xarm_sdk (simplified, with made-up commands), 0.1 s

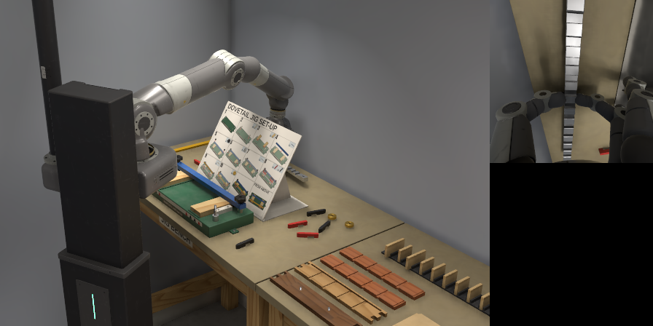R 776 -119 28, -6 4 -100, -83 55 7, 13, tips 0 -21 157, 30 100 174, 0 16 159, -30 100 174. Base. Camera -1373 -1077 1053, 82 41 -40, 45 -89 0
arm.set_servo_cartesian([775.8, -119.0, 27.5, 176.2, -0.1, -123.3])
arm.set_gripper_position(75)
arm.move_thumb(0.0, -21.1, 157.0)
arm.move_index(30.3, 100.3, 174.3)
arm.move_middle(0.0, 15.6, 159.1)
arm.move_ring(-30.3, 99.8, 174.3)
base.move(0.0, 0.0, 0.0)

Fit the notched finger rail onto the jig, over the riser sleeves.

arm.set_servo_cartesian([775.6, -119.0, 28.7, 176.1, -0.1, -123.4])
arm.set_gripper_position(0)
arm.move_thumb(0.0, -7.1, 149.4)
arm.move_index(30.3, 98.0, 175.4)
arm.move_middle(0.0, -6.2, 146.0)
arm.move_ring(-30.3, 94.6, 176.1)
base.move(0.1, 0.0, 0.0)
